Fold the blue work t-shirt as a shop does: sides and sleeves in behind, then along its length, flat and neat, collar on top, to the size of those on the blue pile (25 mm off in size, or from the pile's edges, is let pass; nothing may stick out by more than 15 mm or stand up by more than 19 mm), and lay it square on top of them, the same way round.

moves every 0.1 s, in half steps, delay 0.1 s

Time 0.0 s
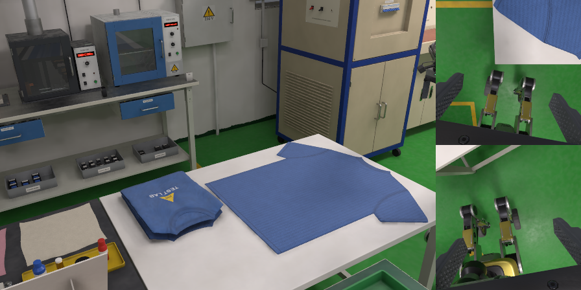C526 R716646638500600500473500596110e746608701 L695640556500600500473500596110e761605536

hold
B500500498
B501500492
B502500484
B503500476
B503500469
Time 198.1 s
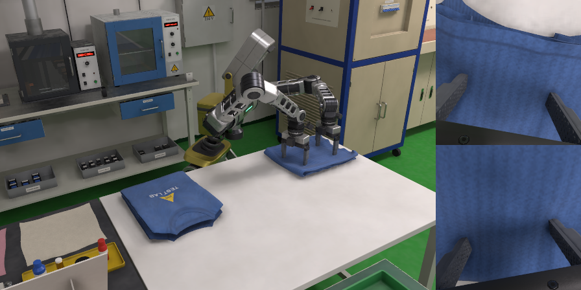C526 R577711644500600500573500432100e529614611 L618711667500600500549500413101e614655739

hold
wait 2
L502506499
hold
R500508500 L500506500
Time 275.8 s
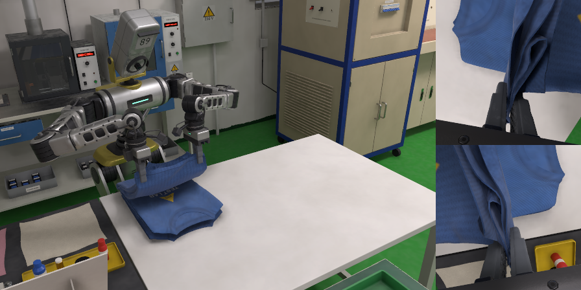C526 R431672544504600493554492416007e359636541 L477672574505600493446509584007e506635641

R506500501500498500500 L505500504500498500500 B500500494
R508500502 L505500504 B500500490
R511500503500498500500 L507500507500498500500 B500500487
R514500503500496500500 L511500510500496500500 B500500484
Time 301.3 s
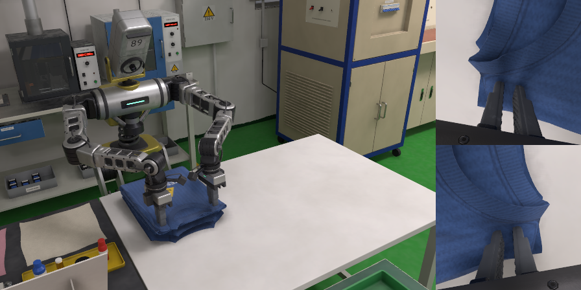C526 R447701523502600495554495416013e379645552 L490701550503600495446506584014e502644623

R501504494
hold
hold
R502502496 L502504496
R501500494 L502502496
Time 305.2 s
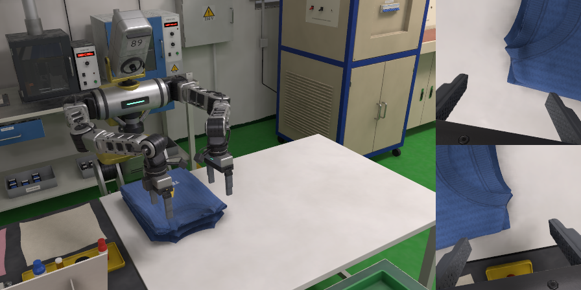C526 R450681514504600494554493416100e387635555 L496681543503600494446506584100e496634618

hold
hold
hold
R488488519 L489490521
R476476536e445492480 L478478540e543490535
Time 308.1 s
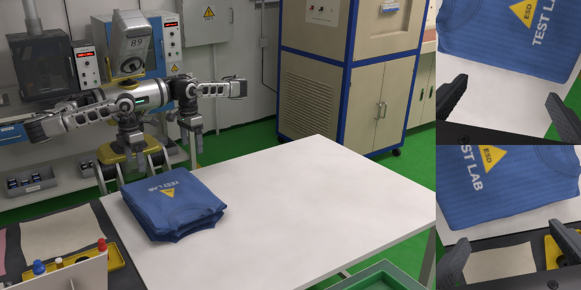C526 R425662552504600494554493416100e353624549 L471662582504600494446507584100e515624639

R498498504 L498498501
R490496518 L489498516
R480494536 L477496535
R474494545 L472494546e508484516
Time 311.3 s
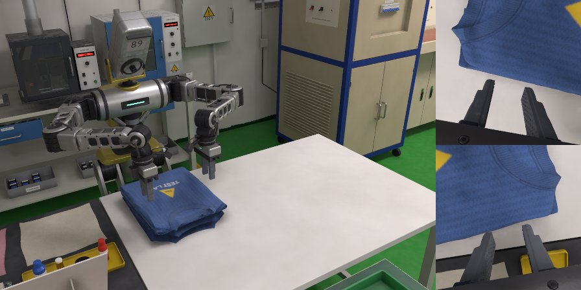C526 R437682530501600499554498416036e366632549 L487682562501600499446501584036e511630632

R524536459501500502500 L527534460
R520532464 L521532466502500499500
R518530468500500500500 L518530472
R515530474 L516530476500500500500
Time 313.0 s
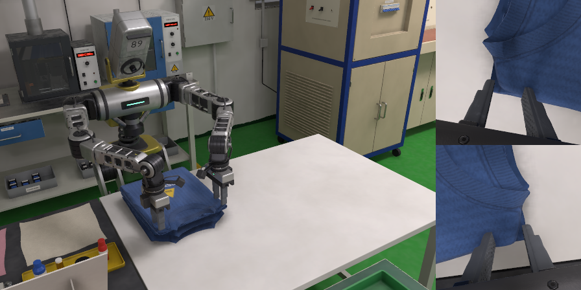C526 R446698517500600500554500416036e383640553 L495698550500600500446500584036e500640621

R500510500 L500510500
R500508500 L500510500
R500508500 L500508500
R500506500
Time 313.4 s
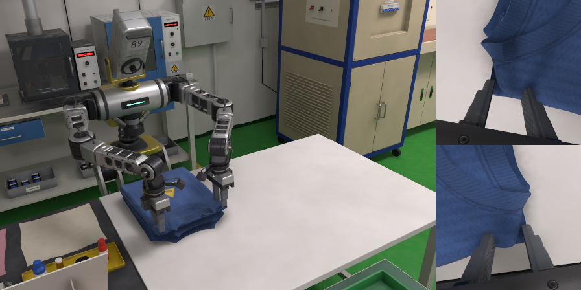C526 R446700517500600500554500416036e384642553 L495701550500600501446499584036e500641621

hold
hold
R500502500500500500497 L499500498499500498497
hold
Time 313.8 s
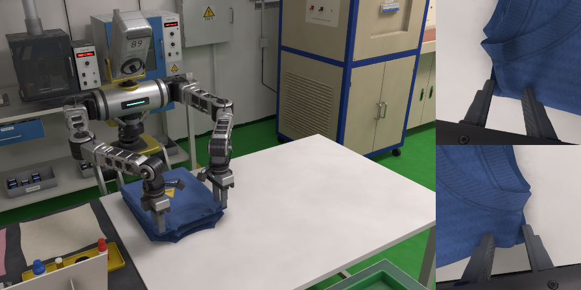C526 R446701517500600500554500416036e384642554 L495701550500600501446500584035e500641621

L500500500500500500497
R500500500500500500497
L502500499498500501497
R502500499500500500497
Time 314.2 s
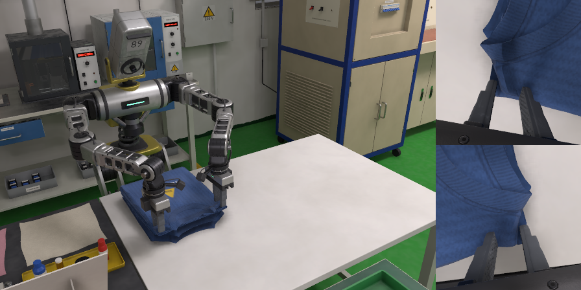C526 R446701517500600500554500416030e384642554 L495701550500600500446500584027e500641622

L500502500500500500497
R500502500500500500497 L500502500
L500500500500500500497
R500502500500500500497 L500500500
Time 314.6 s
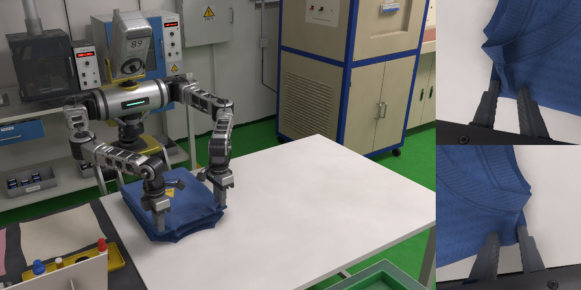C526 R446701517500600500554500416024e384642554 L495701550500600500446500584021e500641622

L500500500500500500497
R500500500500500500497
L500500500500500500497
R500500500499500498497
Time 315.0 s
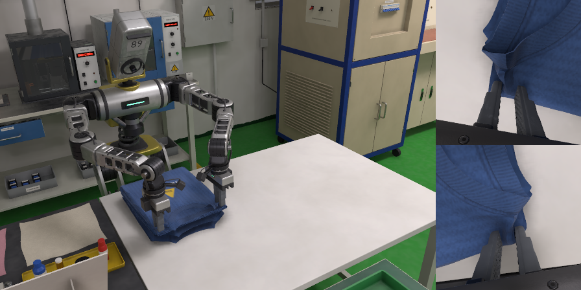C526 R446701517500600500554501416019e384642554 L495701550500600500446500584016e500641622

L502500499500500500497
R501502497500500500497
L500502500500500500497
R500502500500500500497
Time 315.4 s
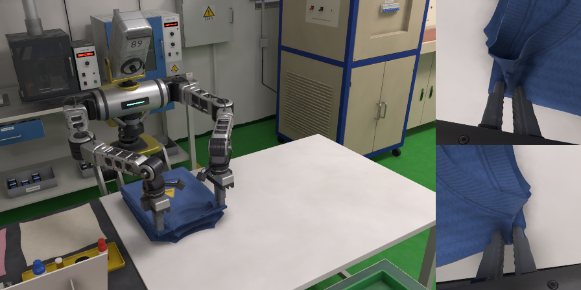C526 R446701517500600500554500416013e384642554 L495701550500600500446500584010e500641622

L500500500500500500497
R500500500500500500497
hold
R502500499500500500497
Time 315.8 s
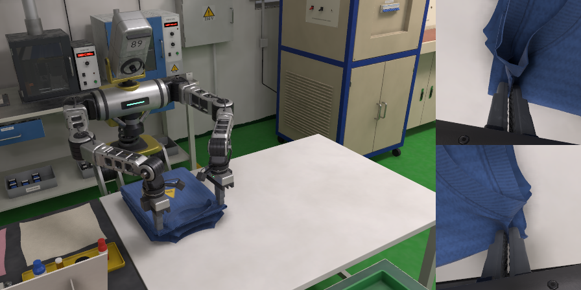C526 R446701517500600500554500416005e383642554 L495701550500600500446500584005e500641622

hold
hold
L500502500
R498502501
R498502504500500500508 L499502503
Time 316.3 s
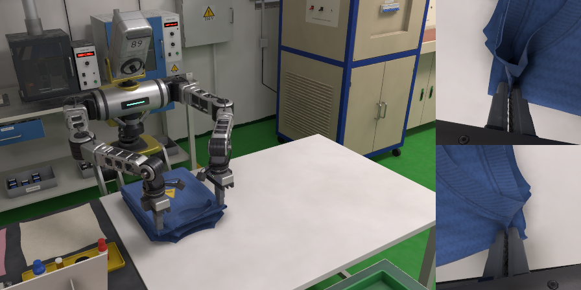C526 R446701517500600500554500416003e384642554 L495701550500600500446500584005e500641622

R498502504
R498500504500500500508 L498502504
R498500504
R497502502 L498502504
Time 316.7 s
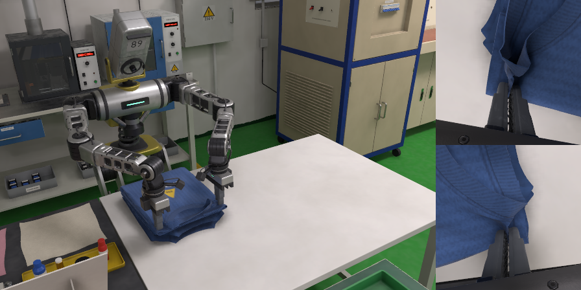C526 R445701518500600500554500416004e382642553 L495701550500600500446500584004e501641622

R498502504
R498502504 L497502502
R498500504 L497500502
R498500504 L498500504
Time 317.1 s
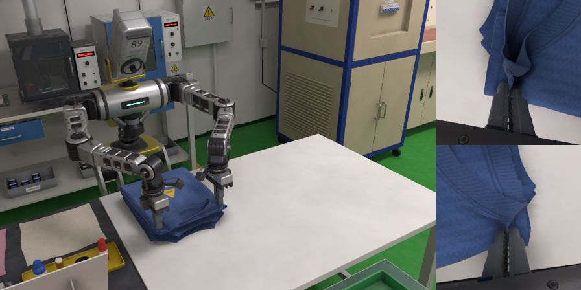C526 R445701519500600500554500416004e381642553 L494701551500600500446500584004e502641623

R498500504 L498500504
R498502504 L498502504
L498502504
R497502502 L498502504
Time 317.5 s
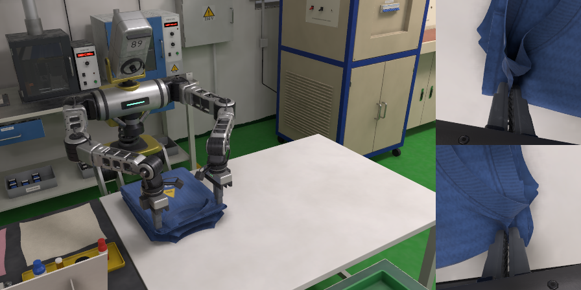C526 R444701519500600500554500416004e380642552 L494701552500600500446500584004e502641623

R498500504 L498502504
R498500504
L498502501500500500500
hold
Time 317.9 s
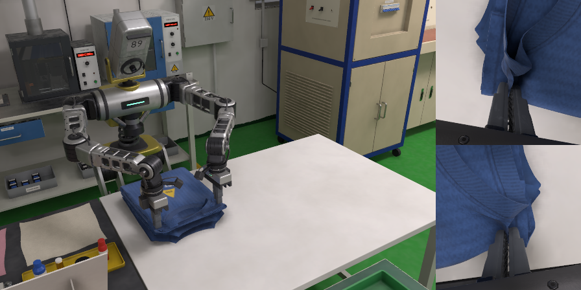C526 R444701520500600500554500416004e379642552 L494701552500600500446500584004e503641624

hold
hold
L500500500500500500500
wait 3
R500502500500500500506 L500502500500500500497
R500500500
R500498500 L500500500
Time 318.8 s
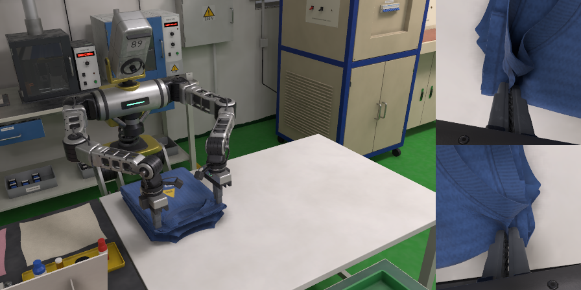C526 R444701520500600500554500416004e379642552 L494701552500600499446501584003e503641624

R500496500e503490501 L500496500e501490497
R500496500501500502500 L500494500
R500496500 L500496500500500500506
R500498500 L500498500
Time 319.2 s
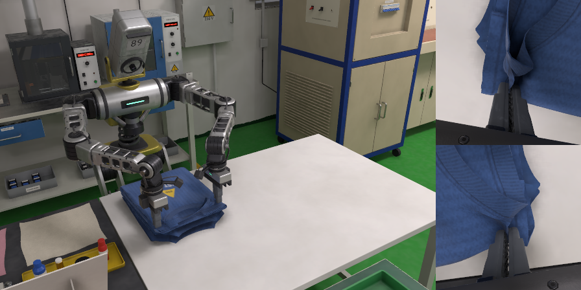C526 R444700520500600500554500416004e380641552 L494700552500600499446501584003e503640624

L502496499
R502498499
R501498497 L503498498
R502498496 L502498496
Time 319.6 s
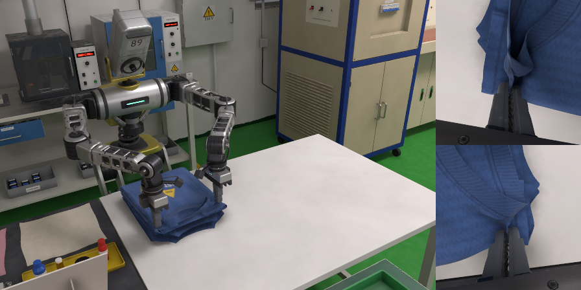C526 R444700519500600500554500416004e380641552 L494700552500600500446500584003e503640624

R502498496 L502498496
R502498496 L502498496
L504500495
R502500496 L504500495
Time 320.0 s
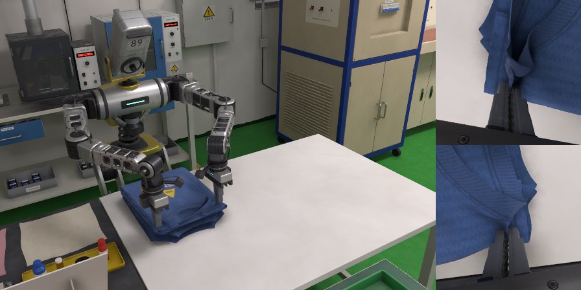C526 R444699519500600500554500416004e381641553 L494699551500600500446500584003e502640623

R504500495 L504500495
hold
hold
hold
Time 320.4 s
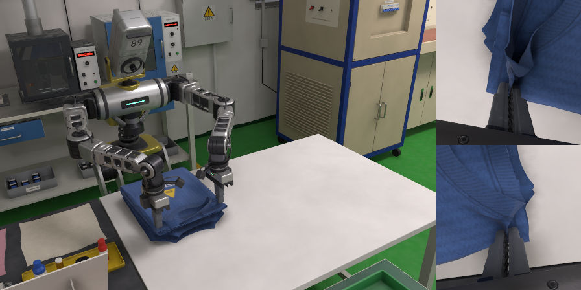C526 R445699518500600500554500416004e382641553 L495699550500600500446500584003e501640622

hold
R501500497 L502500499
R502500496 L502500496
R502500496 L502500496501500502500
R502500496 L502500496
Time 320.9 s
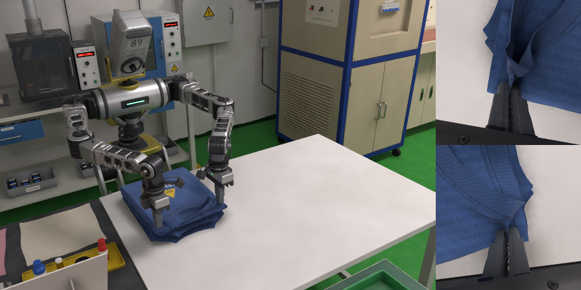C526 R445699518500600500554500416004e383641553 L495699550500600500446500584003e501640622

R502500496498500501500 L504500495
R502498496 L504500495
R501498494 L502500496
R501500494 L502500496
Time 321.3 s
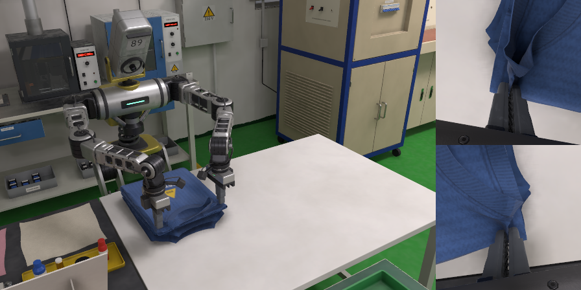C526 R446699517499600500554500416004e384640554 L496699549499600500446500584003e500640621

R502500496 L504500495
R502500496 L504500495
R502500496 L502500496
R502500496499500498500 L502500496
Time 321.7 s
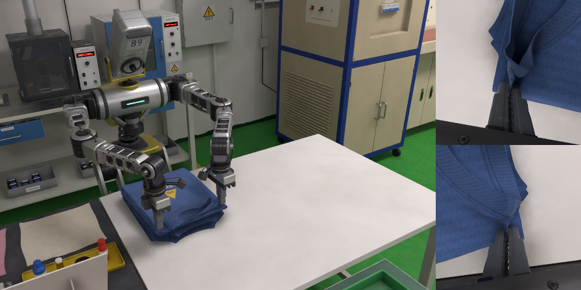C526 R446699516499600500554500416004e385640554 L497699548499600500446500584003e499640620

R502498496
L502500499
hold
hold
hold
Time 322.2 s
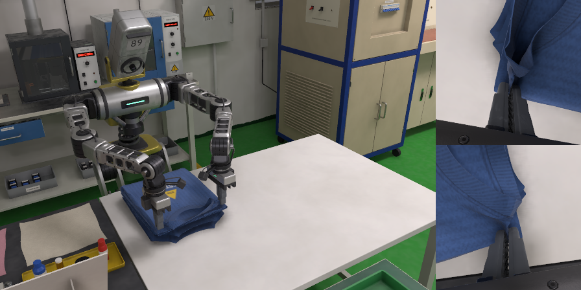C526 R446699515500600499554499416004e386640554 L497699548499600500446500584003e498640620

R500502500500500500524 L500500500502500499525
hold
L500500500500500500500
hold
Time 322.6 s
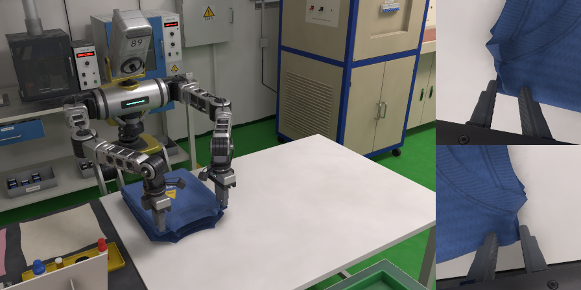C526 R446699515500600499554499416028e386640554 L497699548500600501446499584028e498640620

hold
hold
L501500497
R502500496 L502500496499500498500
R503500493 L503500493
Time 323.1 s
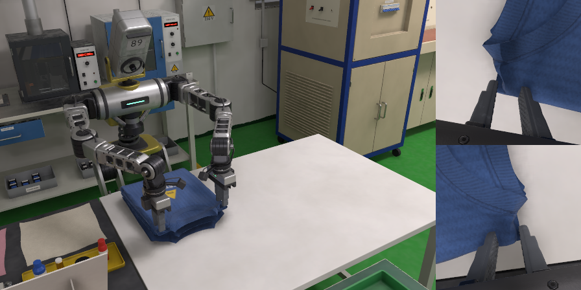C526 R446699515500600499554499416028e386640554 L497699548500600500446499584028e498640620

R505500492 L505500492499500498500
R506500491499500498500 L505500490497500499500
R507498489496500498500 L507500489496500498500
R507498489496500498500 L507500489496500498500
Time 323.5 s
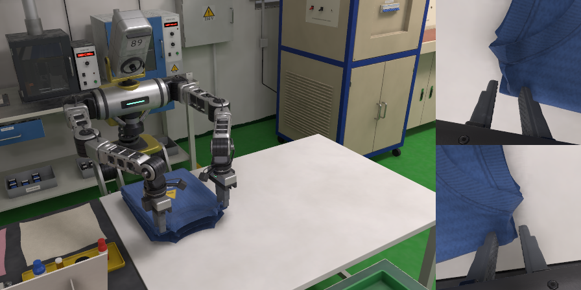C526 R447699514500600499554499416028e388640555 L498699546501600499446501584028e497640619

R507500489496500498500 L507498489498500497500
R505498490 L505496490498500497500
R503496493497500499500 L503494493
R503492498 L502492499497500499500
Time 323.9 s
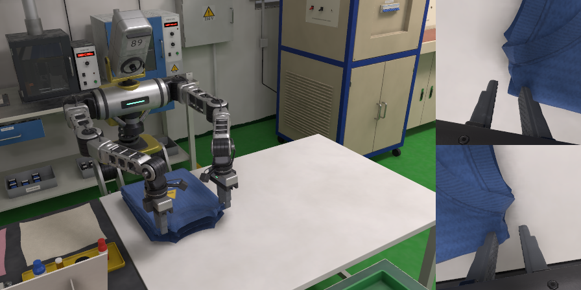C526 R449699511502600497554496416028e390640556 L499699544503600497446504584028e495639617

R502490499 L500488500
R500488500 L502488499
R500488500 L500488500
R500492500 L498492501
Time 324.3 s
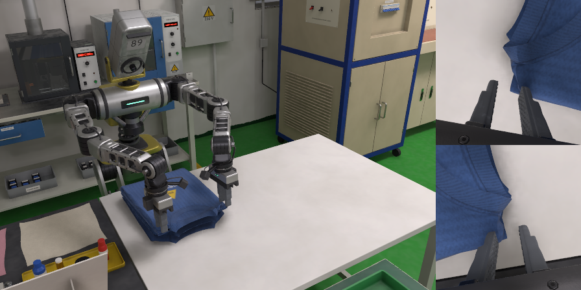C526 R449697511502600496554495416028e390639556 L500696543503600496446505584028e496638618

L500496500
hold
R500500500
hold
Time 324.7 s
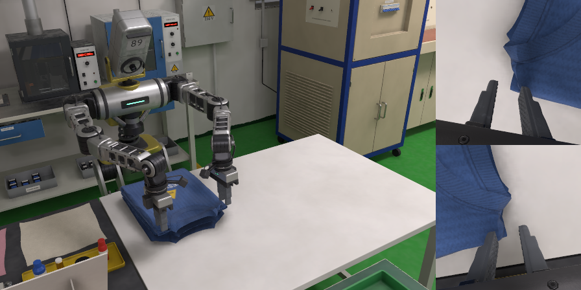C526 R449696511502600496554495416028e390639556 L500695543503600496446505584028e496638618

R500492500499500498540 L500494500500500500540
R498482501499500498540 L498482501500500500540
R498470501499500498540 L498470501497500499540
R499460503499500498532 L499462503497500499532
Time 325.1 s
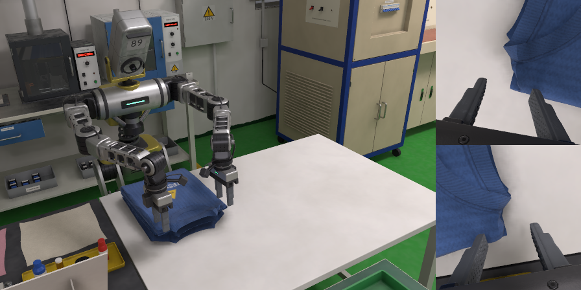C526 R449693511503600495554495416071e388637555 L499693544503600496446505584080e497636618

R498454504499500498500 L498458504
R496454505499500498500 L496454505
R496458505 L498458504
R498466504 L498466504
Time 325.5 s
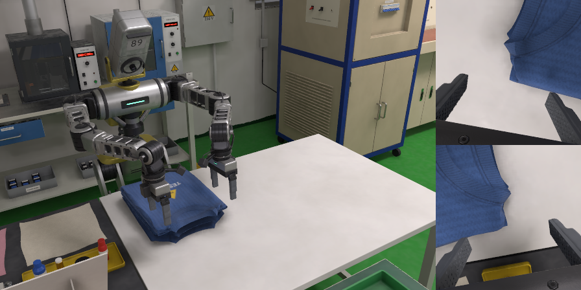C526 R449685512504600494554493416100e386634554 L499685544504600495446506584100e498633619

R498478501 L498476504499500498500
R498490501
hold
hold
